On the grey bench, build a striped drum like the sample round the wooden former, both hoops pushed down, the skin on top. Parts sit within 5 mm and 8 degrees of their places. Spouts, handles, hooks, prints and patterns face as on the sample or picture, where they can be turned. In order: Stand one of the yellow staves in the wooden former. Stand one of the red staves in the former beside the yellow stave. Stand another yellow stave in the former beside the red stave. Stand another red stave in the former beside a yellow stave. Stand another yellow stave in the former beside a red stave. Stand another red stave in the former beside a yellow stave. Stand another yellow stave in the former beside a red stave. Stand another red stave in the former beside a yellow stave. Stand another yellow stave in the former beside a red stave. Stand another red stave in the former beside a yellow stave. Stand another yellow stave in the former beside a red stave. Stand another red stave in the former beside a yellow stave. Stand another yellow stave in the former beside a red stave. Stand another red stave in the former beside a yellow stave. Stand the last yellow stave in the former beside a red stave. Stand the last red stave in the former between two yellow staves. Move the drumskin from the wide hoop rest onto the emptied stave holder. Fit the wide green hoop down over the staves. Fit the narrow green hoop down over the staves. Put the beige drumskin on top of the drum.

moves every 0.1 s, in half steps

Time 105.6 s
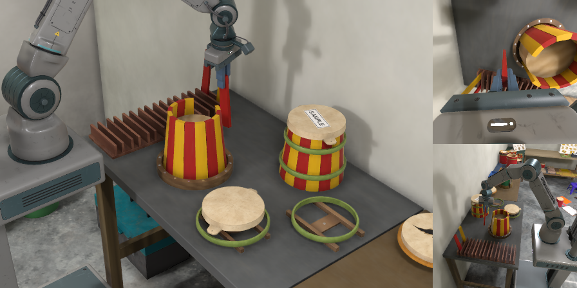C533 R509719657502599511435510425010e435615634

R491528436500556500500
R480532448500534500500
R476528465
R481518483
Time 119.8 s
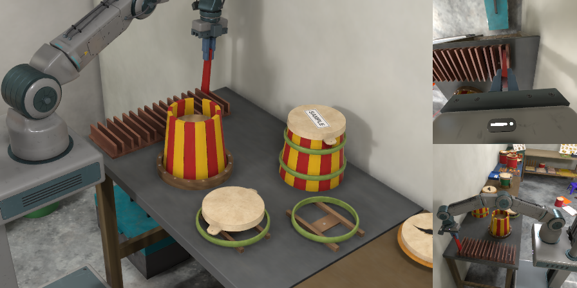C533 R498732731495599488580511559010e450657668

R502432499
R502426492500504500500
R500436475500512500500
R499454452500526500500
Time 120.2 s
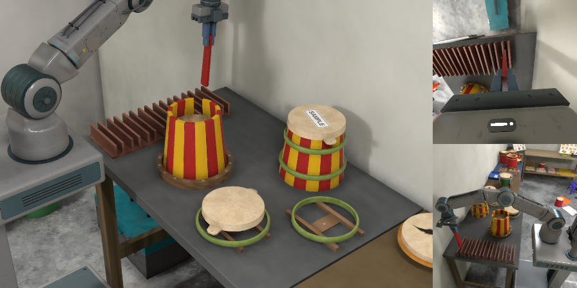C533 R498719728495599489583511555010e449652666

R498472434500546500500
R496484425500564500500
R496494423500574502500
R496498423500576502500
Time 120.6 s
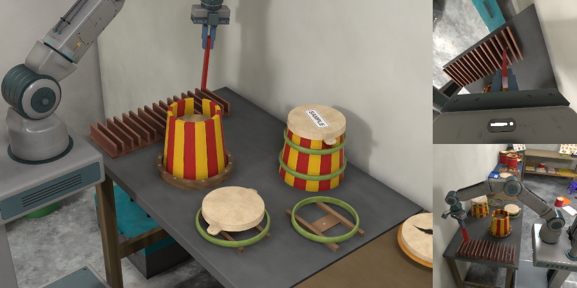C533 R498717716491599492597510521010e447637655

R496500423500576502500
R494500422500574500500
R494500424500574500500
R494500424500576500500
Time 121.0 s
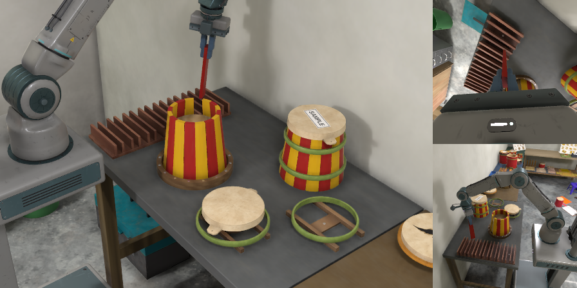C533 R496717698488599499592510463010e443626646

R494500424498576501500
R494502424498576501500
R493502426500574500500
R493502426500574500500
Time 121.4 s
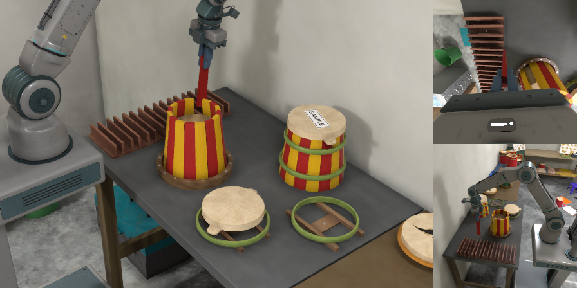C533 R495717683489599505561510421010e438618638

R491502426500576500500
R493506428500576502500
R491510428500574502500
R491516426500570500500
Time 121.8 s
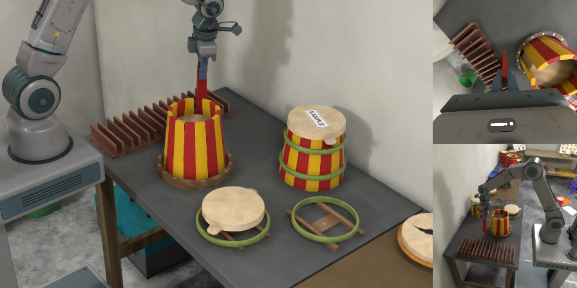C533 R493719669492599509513510401010e432613632

R490524423498562500500
R491528428498546500500
R493530443500524500500
R497524462500508500500
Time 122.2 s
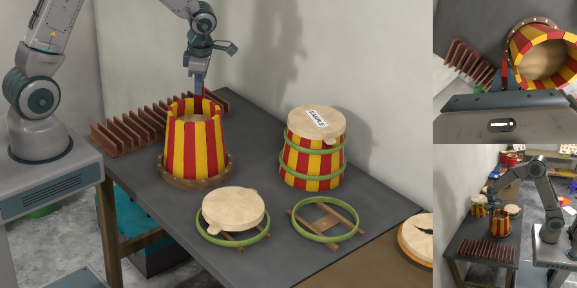C533 R491724656495599511486510402010e430610628

R498514481
hold
hold
hold
R498508491
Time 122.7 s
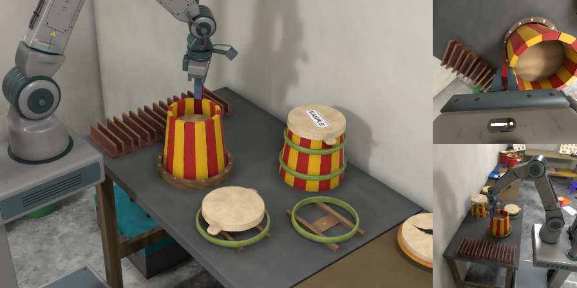C533 R491726654495599511486510401010e430610627

R497520485
R498530483e511508507
R500532490
R499532496
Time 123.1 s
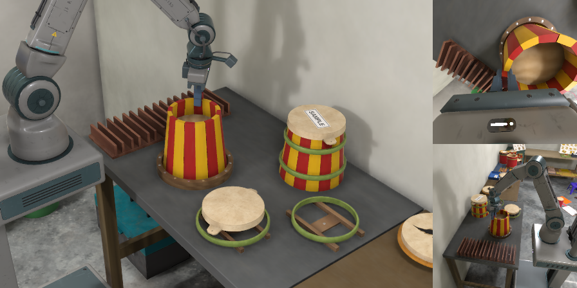C533 R491731652495599511486510401010e432611628

R499528498
R500518500
hold
hold
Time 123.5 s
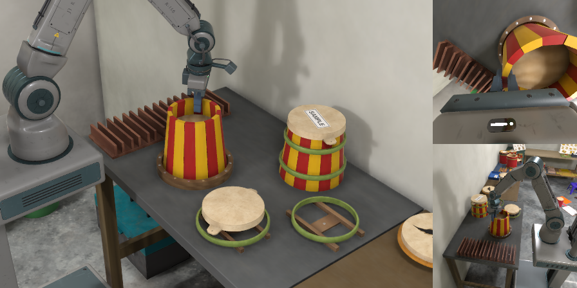C533 R491734652495599511486510401010e435613629

R500500500
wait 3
R500502500
hold
hold
R500502500500500500522
hold
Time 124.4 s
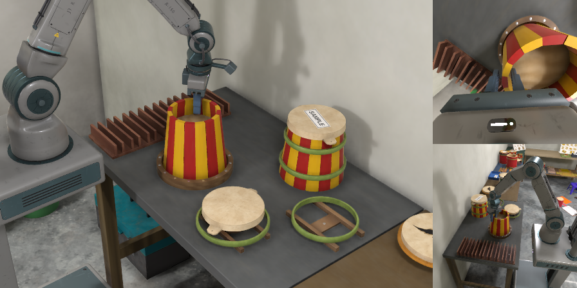C533 R491735652495599511486510401025e434613629

hold
hold
R500490498
R501472496
R504444493
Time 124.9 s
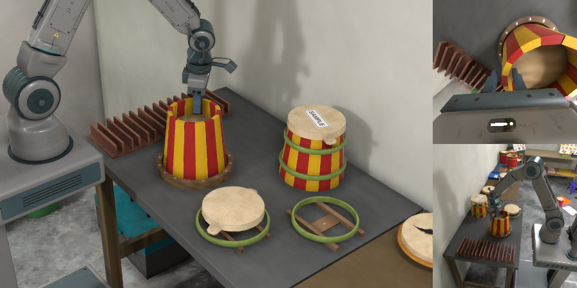C533 R491733651495599511486510401032e433612628

R507416487500498500500
R515410473500492500523
R524422452498482500500
R538450429496470499500
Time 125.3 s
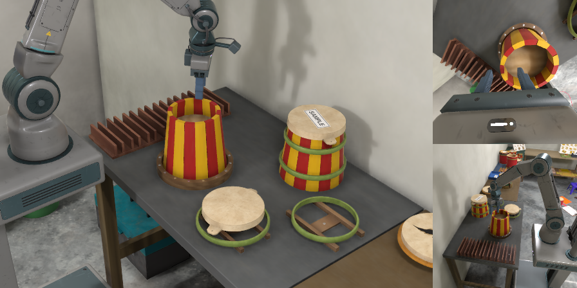C533 R494716646495599510492510401055e427607623

R551478408496460499500
R559506393497452497500
R562526388495448497500
R562540390495448495500
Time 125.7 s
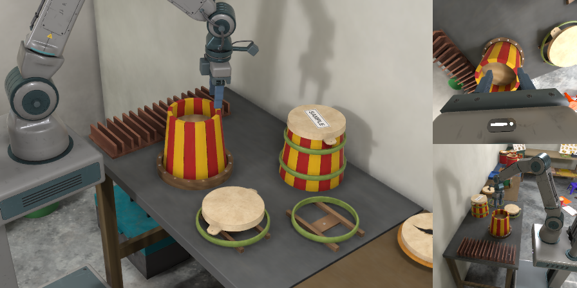C533 R505716626494600506523507403055e434610617

R561548393495448495500
R559556393497448495500
R558564399497448495500
R554574404498448493500
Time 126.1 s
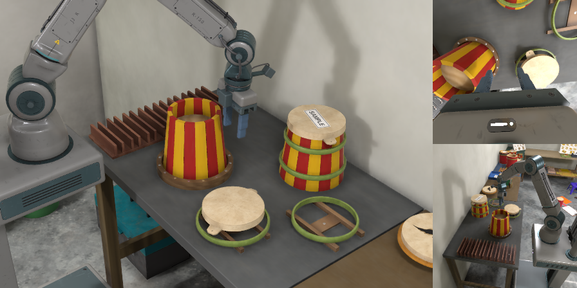C533 R517726605495600502556504417055e447617610

R550582411498448493500
R543590426498452493500
R532596446499462496500
R518586467499474498500
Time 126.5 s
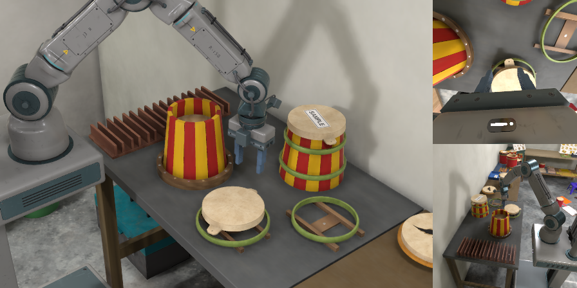C533 R525744590498600500580501439055e460628601

R510566486499488498500
R503540497
R500518500
hold
